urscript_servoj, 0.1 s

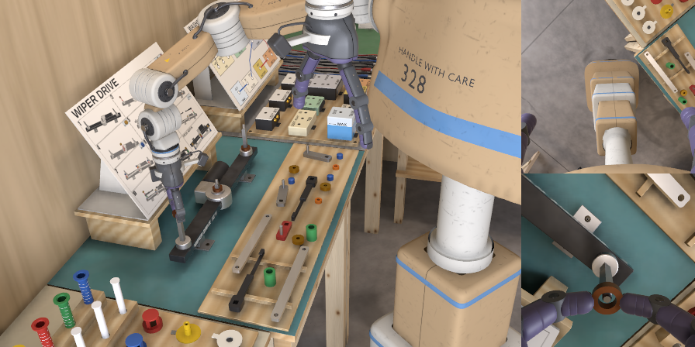R joints 74 46 -95 63 -69 -1 29, 424 -433 125, 1 4 -100, 22 97 4, 20, tips 0 -20 129, 0 17 130. L joints 152 -12 -125 78 -50 69 -83, 347 21 526, 0 0 -100, 0 -100 0, 126, tips 0 75 146, 0 -74 147. Torso joints 720. Base. Camera 802 607 915, -42 -73 -54, -84 54 -7
servoj([1.2830, 0.8092, -1.6525, 1.0982, -1.2005, -0.0140, 0.5092]) # right
rq_move(215) # right
set_thumb([0.000, -0.020, 0.129]) # right
set_index([0.000, 0.017, 0.130]) # right
servoj([2.6597, -0.2107, -2.1811, 1.3655, -0.8679, 1.2015, -1.4566]) # left
rq_move(0) # left
set_thumb([0.000, 0.075, 0.146]) # left
set_index([0.000, -0.074, 0.147]) # left
set_torso([0.720])
set_base([0.000, 0.000, 0.0000])

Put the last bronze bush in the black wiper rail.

servoj([1.2309, 0.7735, -1.6625, 1.0265, -1.1379, -0.0071, 0.4766]) # right
rq_move(245) # right
set_thumb([0.000, -0.014, 0.127]) # right
set_index([0.000, 0.007, 0.125]) # right
set_base([0.000, 0.000, 0.0001])
